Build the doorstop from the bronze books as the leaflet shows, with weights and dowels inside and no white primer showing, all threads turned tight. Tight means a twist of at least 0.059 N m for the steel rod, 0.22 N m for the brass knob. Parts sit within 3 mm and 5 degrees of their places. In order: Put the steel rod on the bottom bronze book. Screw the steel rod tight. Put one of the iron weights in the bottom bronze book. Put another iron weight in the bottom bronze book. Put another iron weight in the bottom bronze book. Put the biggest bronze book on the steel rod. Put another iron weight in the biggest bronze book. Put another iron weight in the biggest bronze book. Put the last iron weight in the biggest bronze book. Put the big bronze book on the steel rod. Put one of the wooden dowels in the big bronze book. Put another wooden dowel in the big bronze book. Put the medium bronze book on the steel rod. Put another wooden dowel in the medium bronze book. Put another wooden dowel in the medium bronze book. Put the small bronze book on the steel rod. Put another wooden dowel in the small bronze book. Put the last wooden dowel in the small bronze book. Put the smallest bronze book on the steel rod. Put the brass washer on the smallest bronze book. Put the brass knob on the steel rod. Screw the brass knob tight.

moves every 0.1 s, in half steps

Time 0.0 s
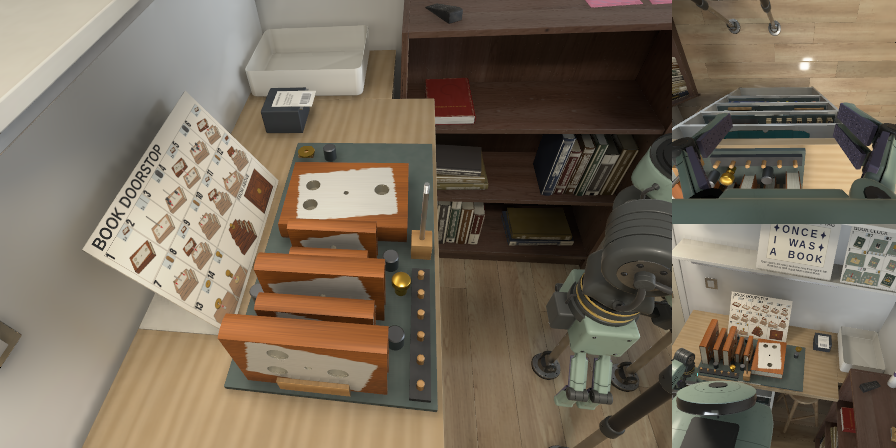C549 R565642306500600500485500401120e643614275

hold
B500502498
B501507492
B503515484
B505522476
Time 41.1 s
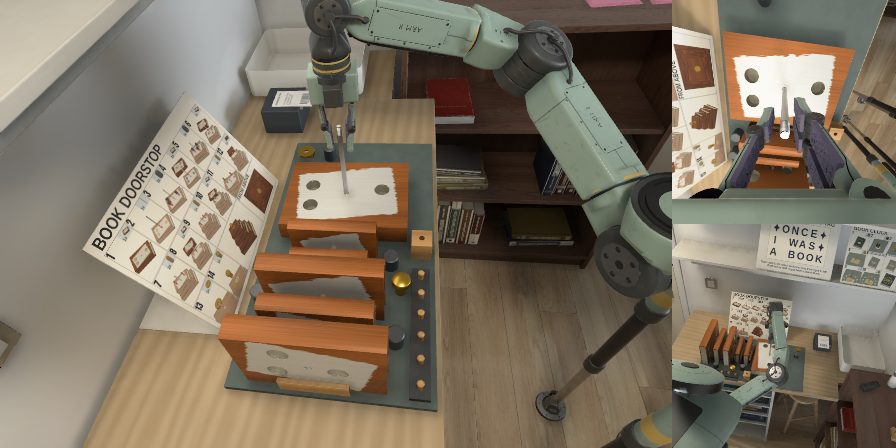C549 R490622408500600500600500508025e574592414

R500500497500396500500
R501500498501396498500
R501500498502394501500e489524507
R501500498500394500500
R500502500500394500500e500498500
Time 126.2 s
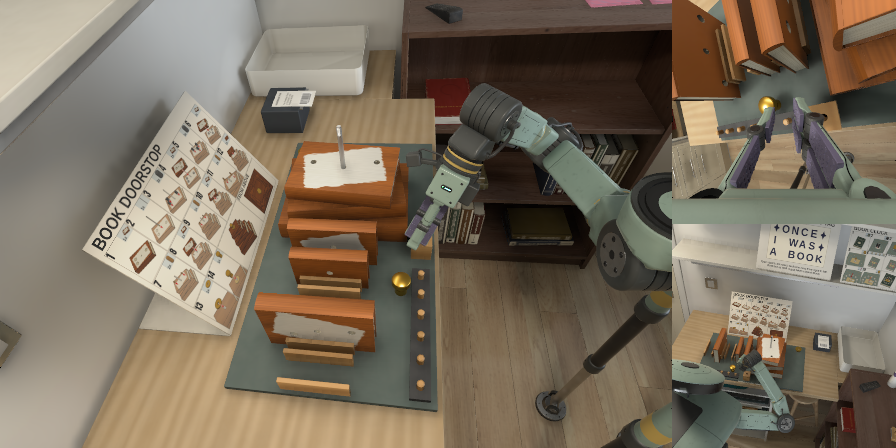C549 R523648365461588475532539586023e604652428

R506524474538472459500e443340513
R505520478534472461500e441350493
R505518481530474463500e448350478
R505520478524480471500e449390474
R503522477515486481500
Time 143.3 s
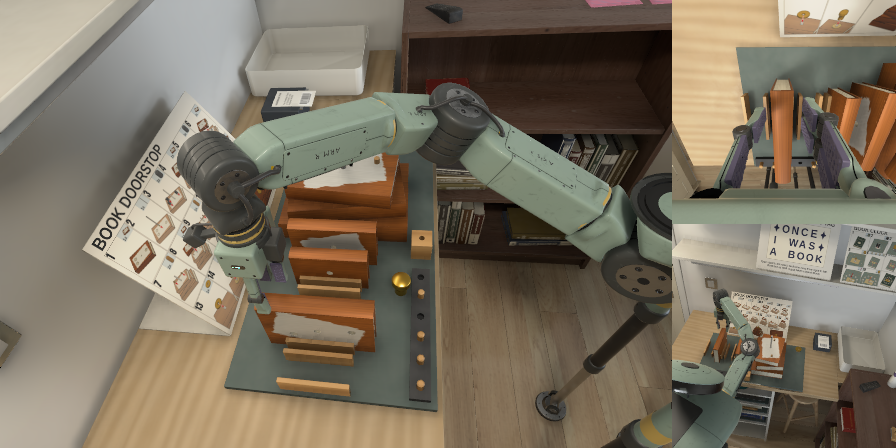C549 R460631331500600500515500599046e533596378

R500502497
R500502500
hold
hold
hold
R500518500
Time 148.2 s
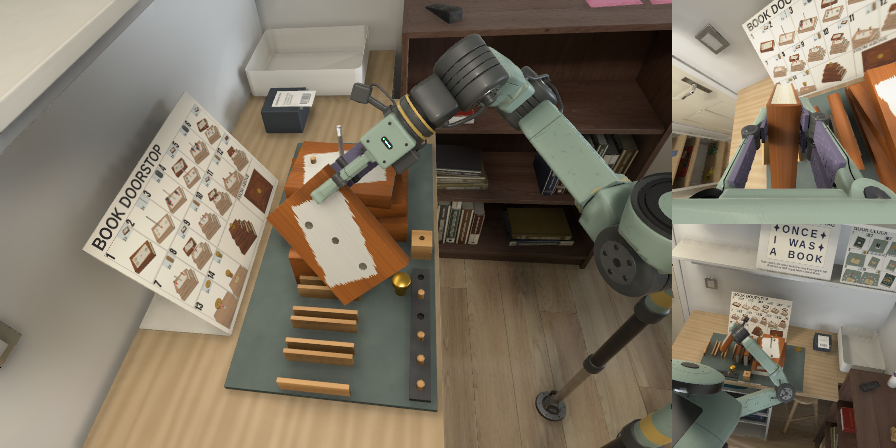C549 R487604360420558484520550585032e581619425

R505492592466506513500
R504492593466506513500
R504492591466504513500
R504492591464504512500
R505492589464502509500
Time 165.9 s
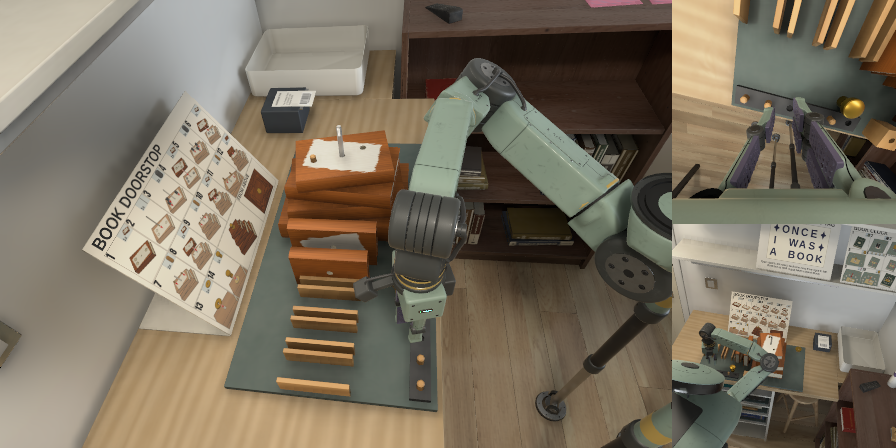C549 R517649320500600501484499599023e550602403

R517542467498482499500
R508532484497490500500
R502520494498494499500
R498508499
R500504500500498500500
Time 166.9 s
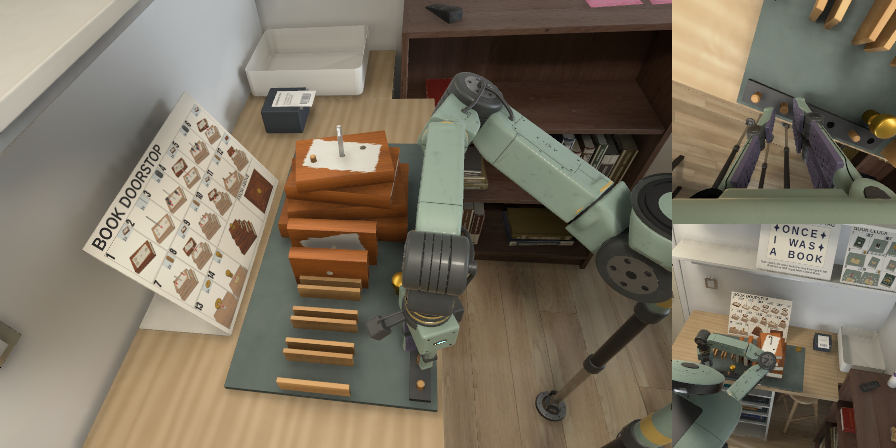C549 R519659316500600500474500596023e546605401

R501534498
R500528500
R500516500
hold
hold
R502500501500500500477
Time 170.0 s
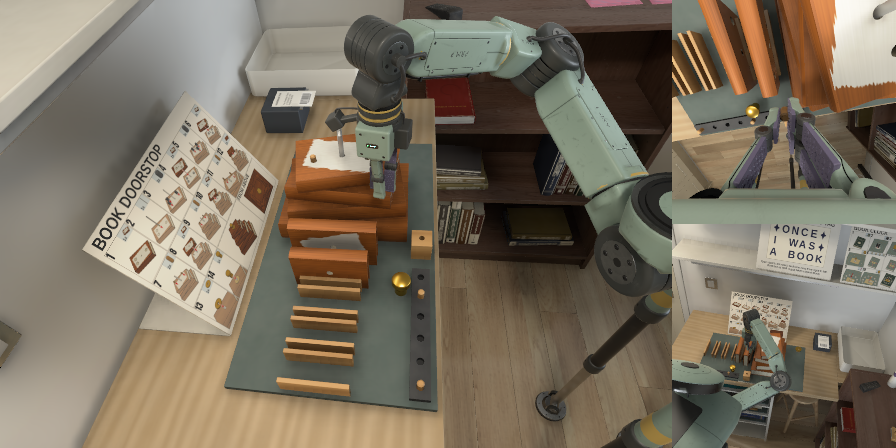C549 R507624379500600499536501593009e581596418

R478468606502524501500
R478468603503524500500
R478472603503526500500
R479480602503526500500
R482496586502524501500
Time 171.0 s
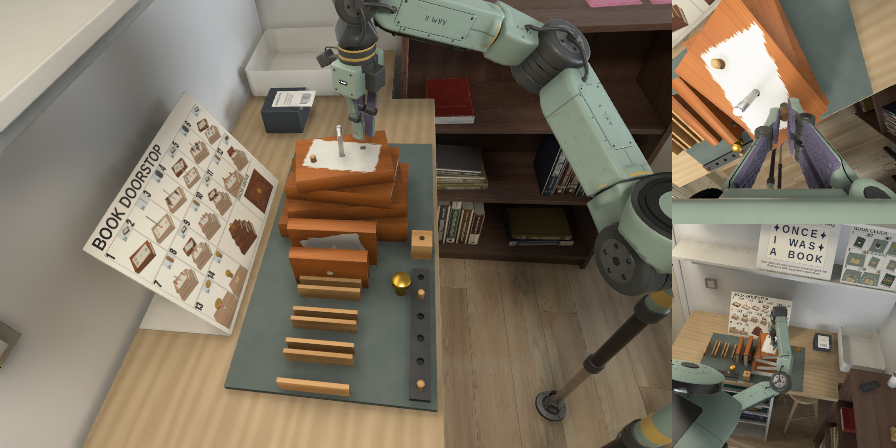C549 R500620413500600500562501578009e584595418

R500502500
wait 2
R500512497
R500522497
R500524500
R500518500500502500500
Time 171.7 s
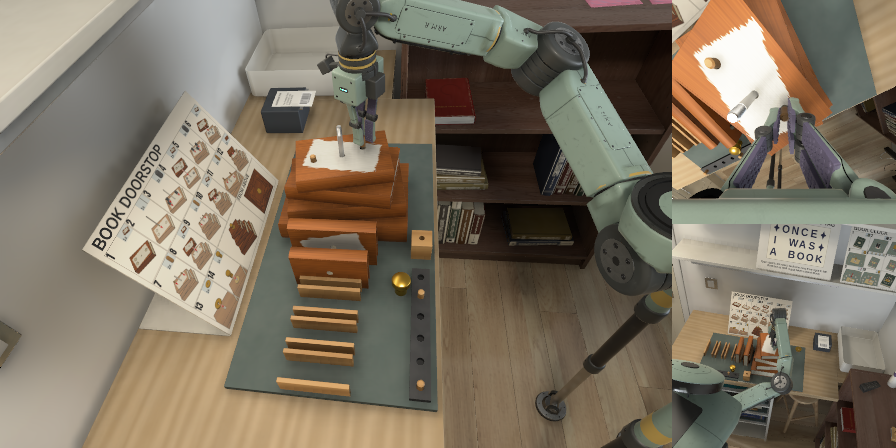C549 R500624413500600500562500578009e584597419

R500518500
R501518498500500500514
R501512498
R500504500
hold
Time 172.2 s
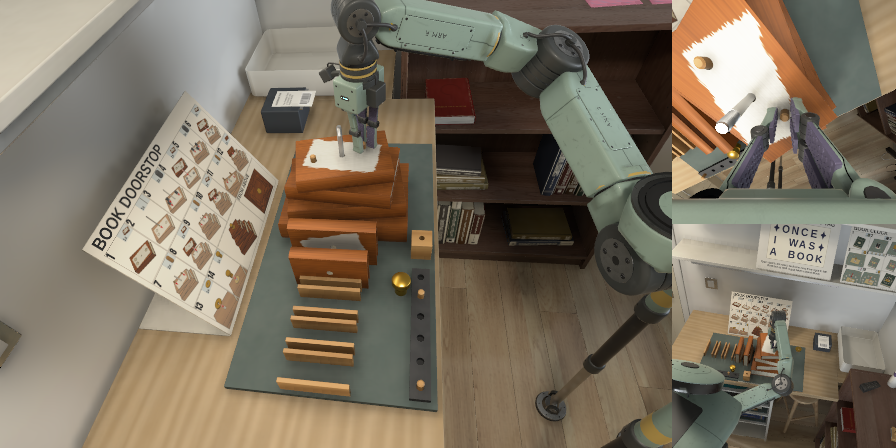C549 R501627412500600500563500578020e585598420

hold
hold
hold
hold
R500478500500498500500
R498456493500494500519
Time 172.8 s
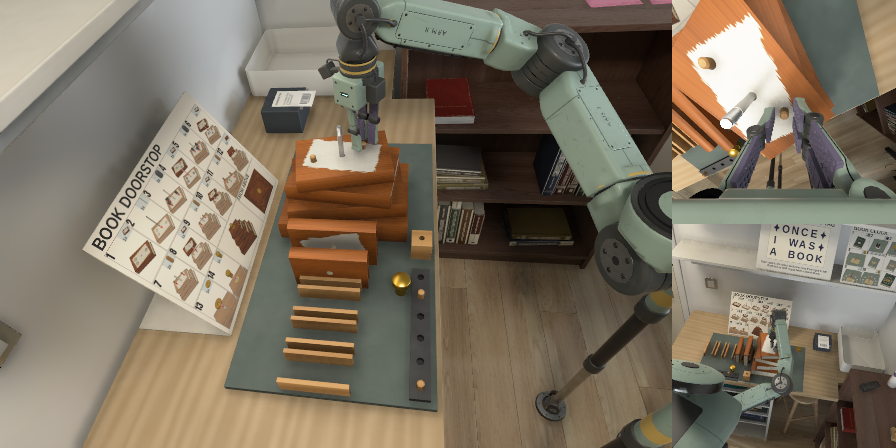C549 R500624412500600500562501578023e585597420

R492448465500486500500
R485456436500478500500
R477476414501476498500
R470498404500476500500
R453510405500476500500e439504476
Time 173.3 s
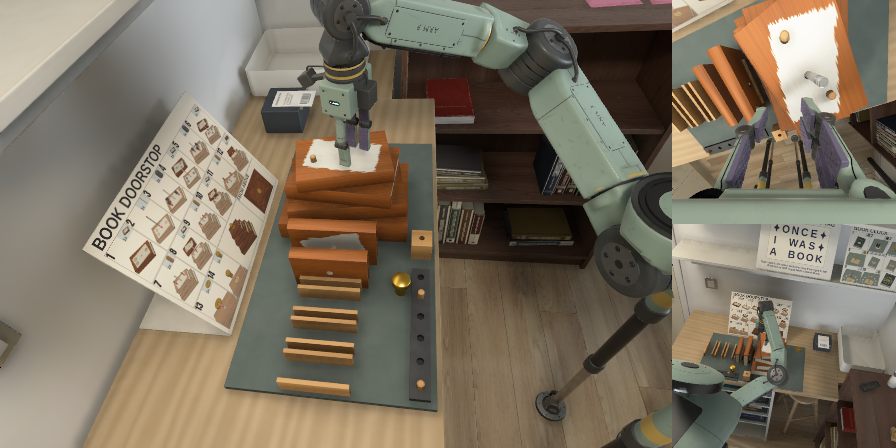C549 R494617392500600500545500589042e576592414

R438514418500478500500
R419516434500478500500
R411520448499476502500
R416540460499474502500
R430562472499474502500
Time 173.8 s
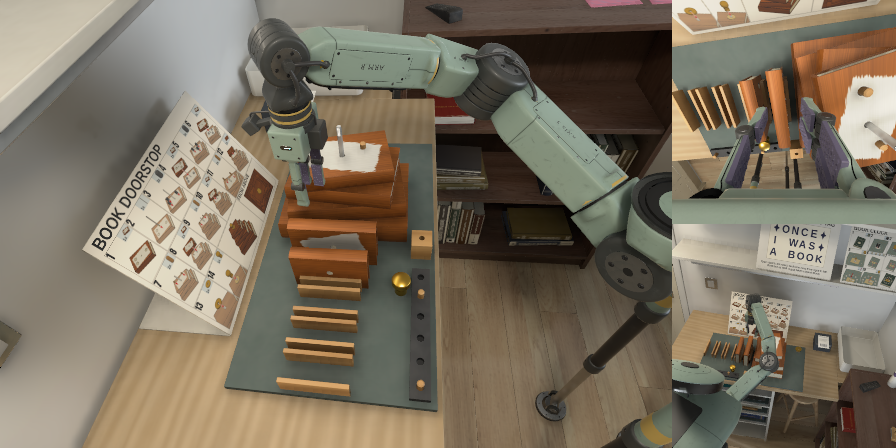C549 R473625377501600500524500597042e555595404

R456566485500480503500
R481554495502486501500
R496536499502492501500
R499522502499496502500
R499512502499498502500
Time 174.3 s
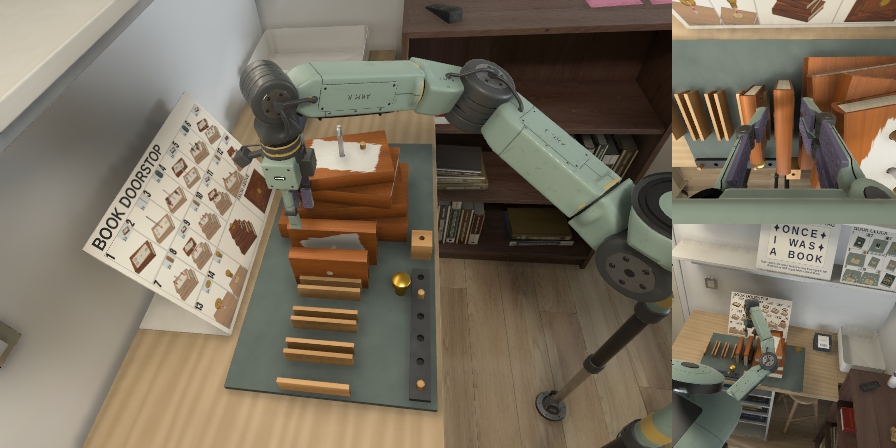C549 R469636376500600500514500599042e551601404

hold
R500502500
hold
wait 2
R501518498
R501538498
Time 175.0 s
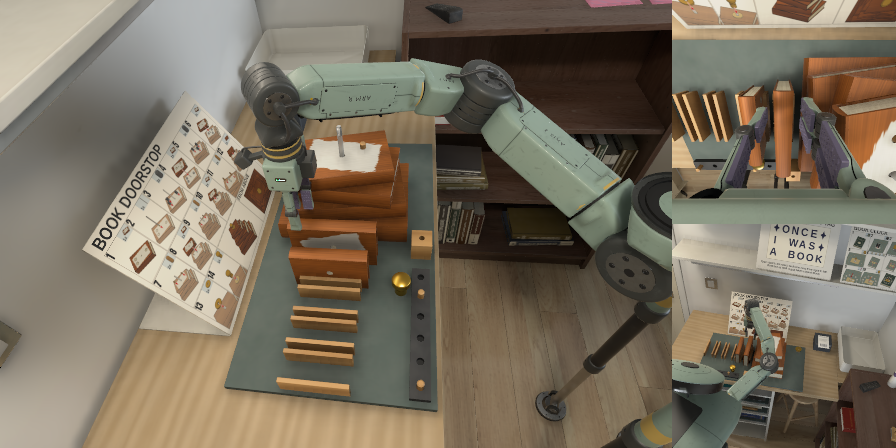C549 R469638376500600500514500599042e551602404

R500550500
R500548500
R500540500
R500532500
R500518500
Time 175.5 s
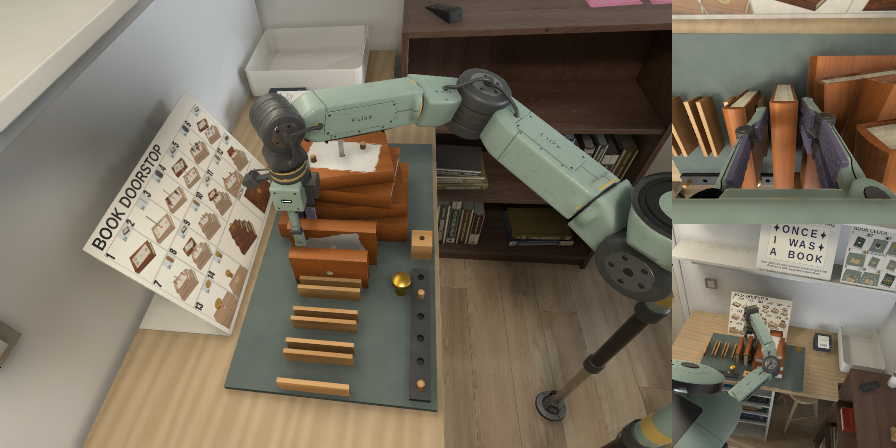C549 R469649376500600500514500599042e552608407

hold
hold
R500498500500500500460
R500498500500500500460
R500500500500500500460
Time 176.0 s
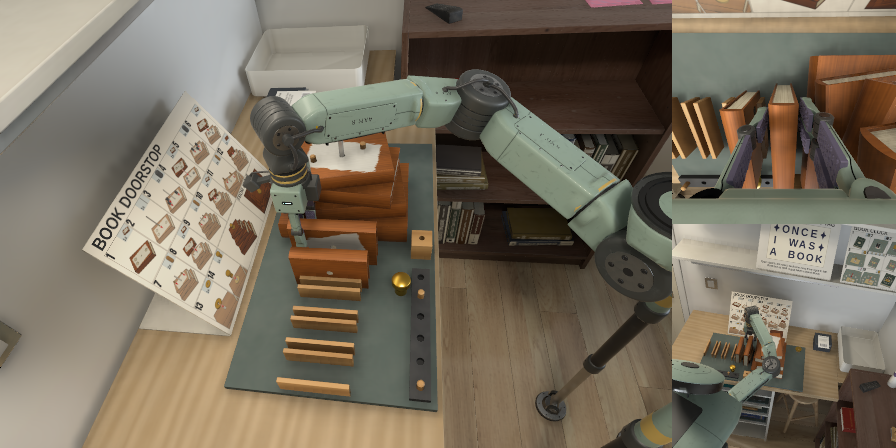C549 R469650376500600500514500599036e552608407

hold
hold
hold
hold
hold
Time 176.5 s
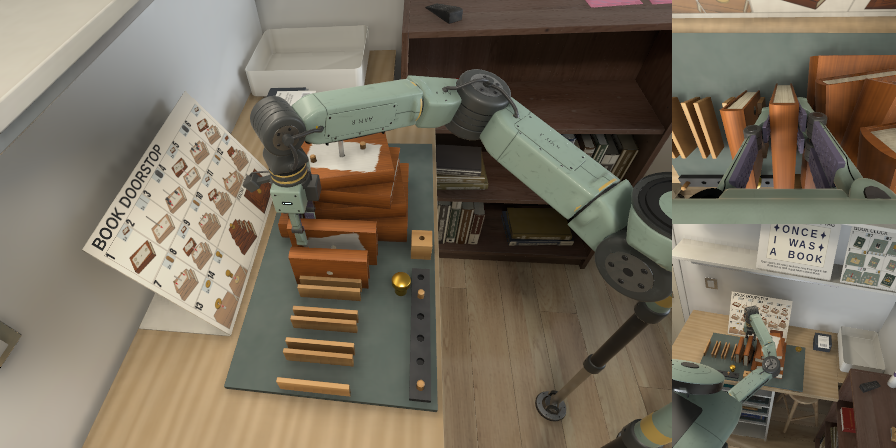C549 R469650376500600500514500599028e552608407

hold
hold
R500474500
R500446500
R498424499496504505500
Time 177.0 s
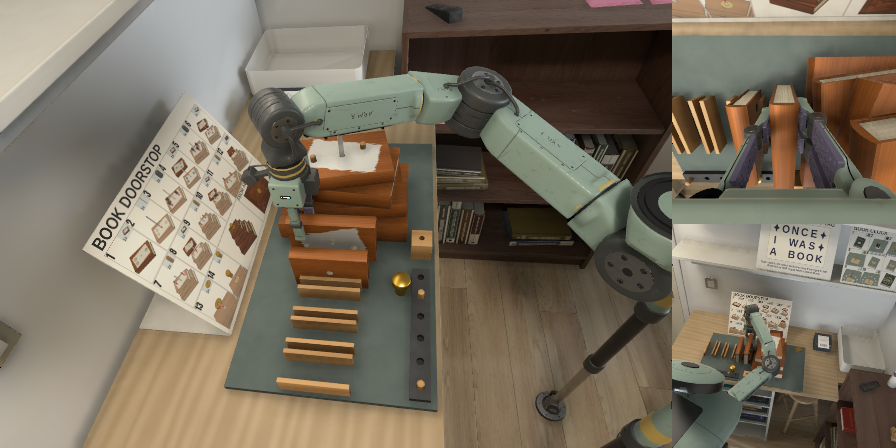C549 R469644376499600500514500599028e552605406

R500416497491508511500
R500408497485514519500
R500404500481516523500
R496408505481516523500e528486513
R491416511481516523500
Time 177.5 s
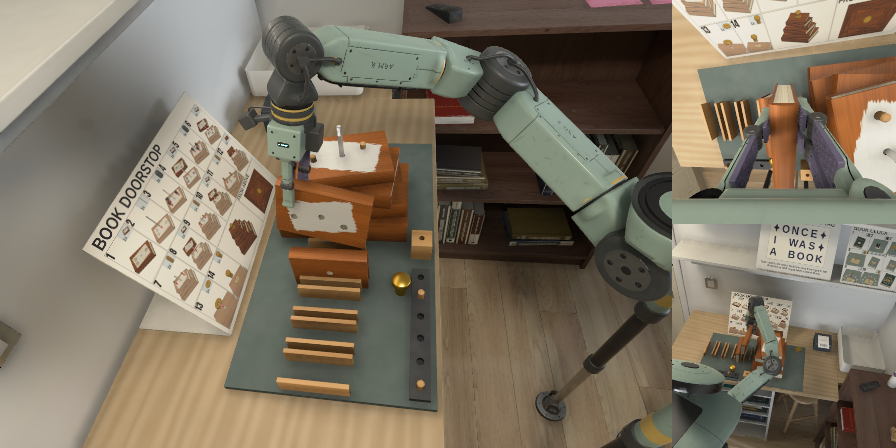C549 R468621376481597488524516596028e558599408

R484428523481518523500
R478438534478518524500
R471454546475516524500
R463468558477516522500
R457482568475516521500
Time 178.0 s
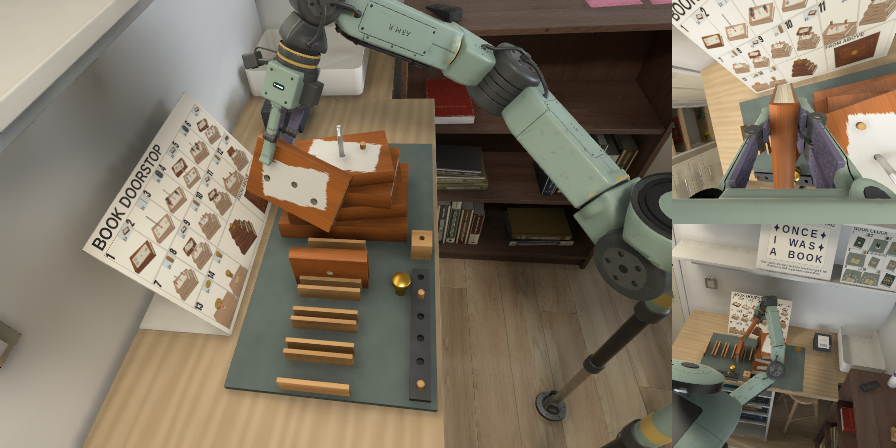C549 R461606386458587474533541585028e564600412

R454488576475516521500
R457494578475514521500
R463494573477514522500
R477494569474514523500
R491494565471512520500
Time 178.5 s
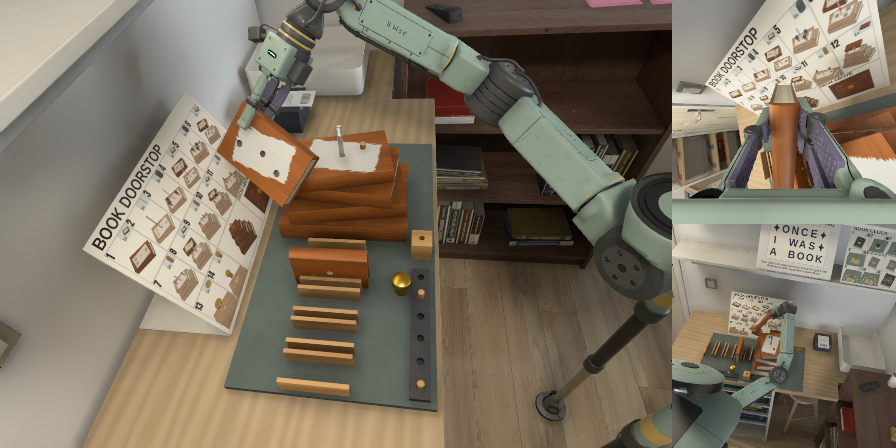C549 R451604406437569463532566568028e565610417

R509494556469510519500
R525494549471510520500
R541494541471510520500
R556492536469510519500
R571492527469508519500
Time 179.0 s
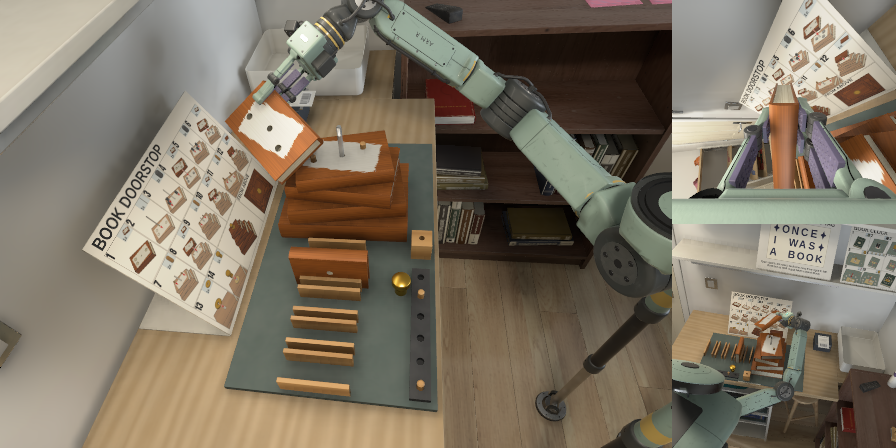C549 R459603419423545455524586545028e578626425

R583494521469506519500
R587496520468504518500
R585498515468502518500e564590503
R575502512468500518500
R565508512468500518500
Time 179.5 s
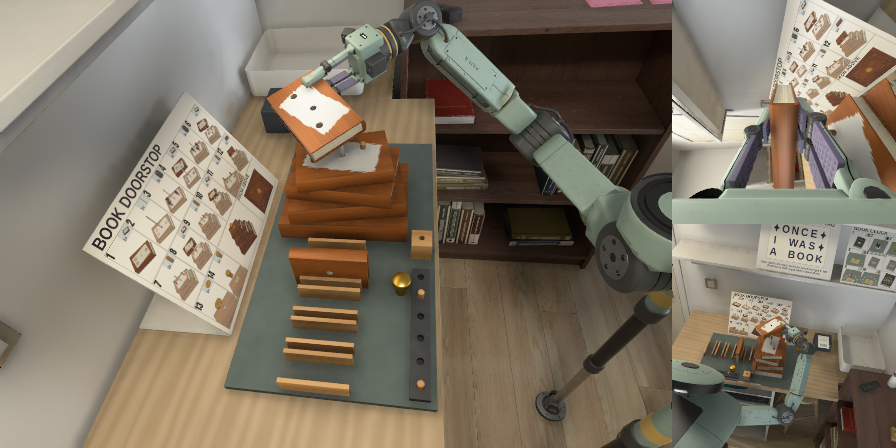C549 R481602424415516450509598517028e598650428

R551518510474500513500
R536526506481502510500
R520524501487500507500
R507518501492500504500
R500510500
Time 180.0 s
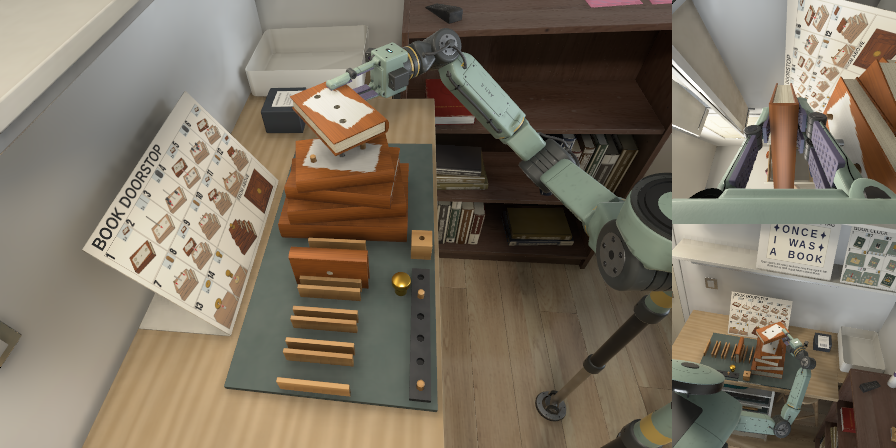C549 R490607425413501450500600501028e605665424

R500504500497500500500
hold
hold
hold
R500510497496500499500
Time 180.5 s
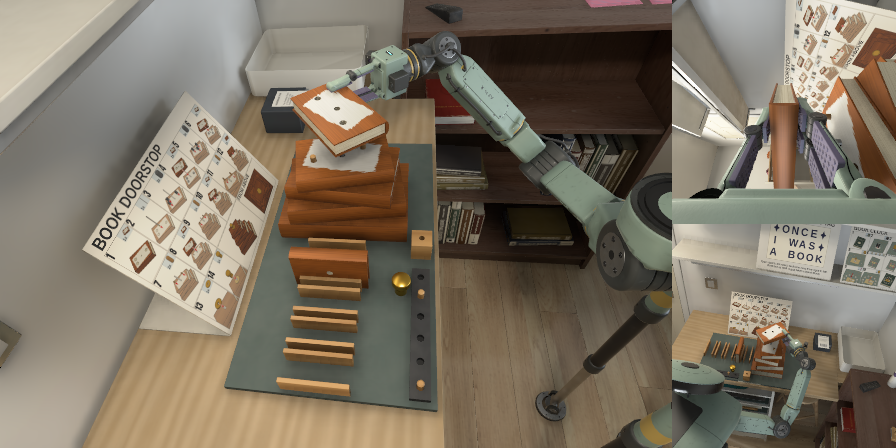C549 R490608425413500450500600500028e605666424

R498518496494500501500
R500522497
R500524500499500502506
R502532501500500500500
R506538499501500498500
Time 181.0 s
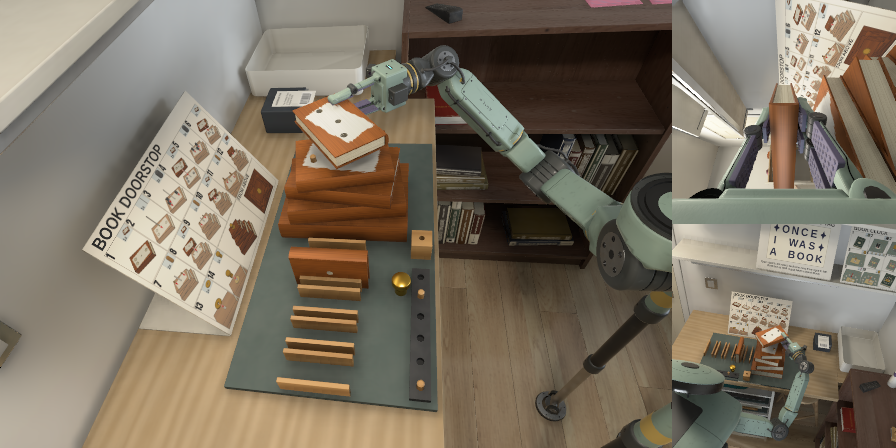C549 R490616425413499450500600499028e606671421

R528528497500506500500
R550516492500512500500
R565506478500512500500
R567504462501512498500
R555502445501512498500
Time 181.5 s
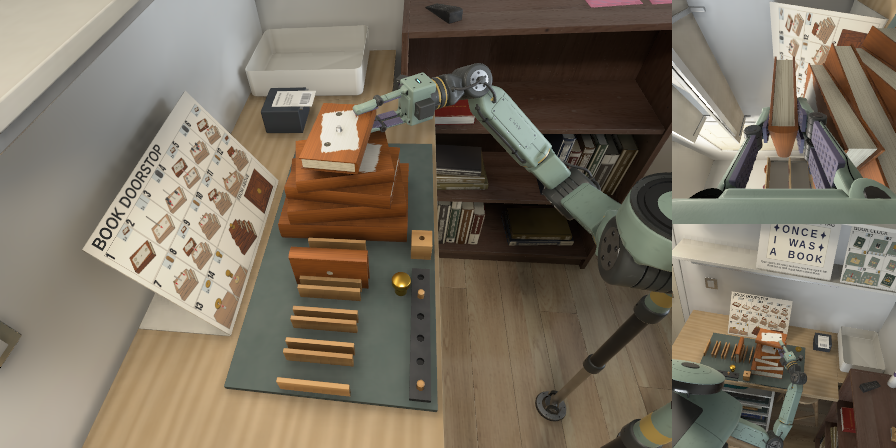C549 R503620420407500463500600500028e620680416

R540502435500510500500
R522502425500510500500e531526474
R506504420500512500500e519520480
R490504427501508498500
R480504440500506500510
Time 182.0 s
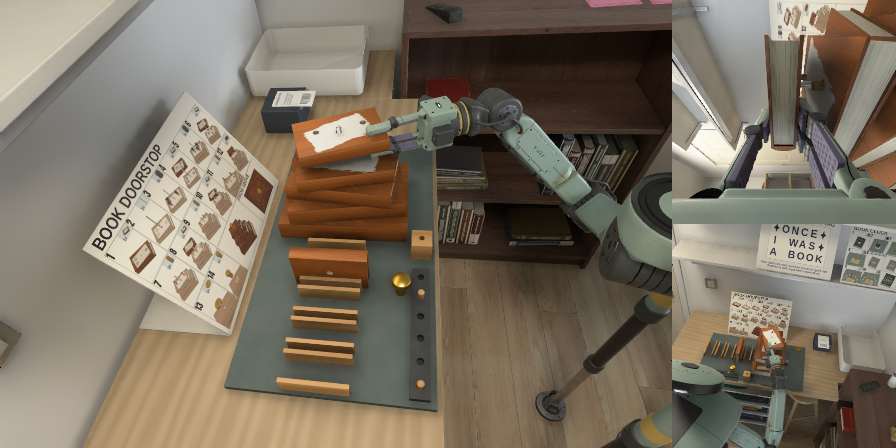C549 R507620403403501477501600500028e629685410

R482502459502502501507
hold
hold
hold
R507500498500488500500
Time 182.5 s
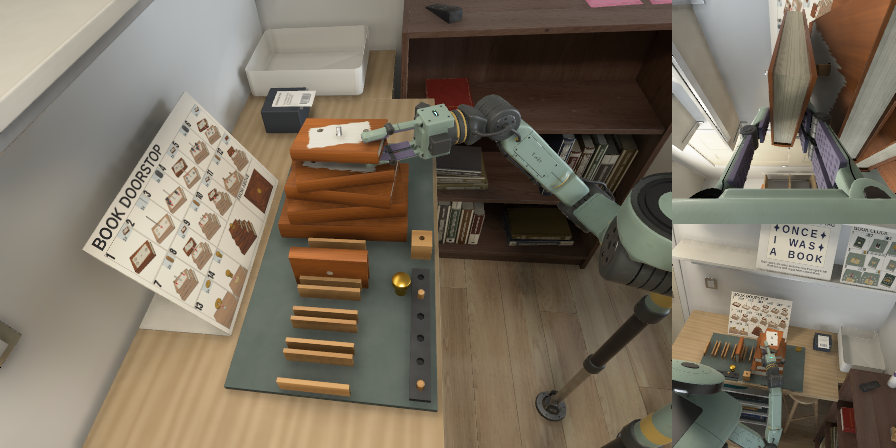C549 R505621399403500476500600500035e628685410

R517500495500478500500
R528500494500472500500
R533498491500470500500
R531498494500472500500
R522498495500476503500
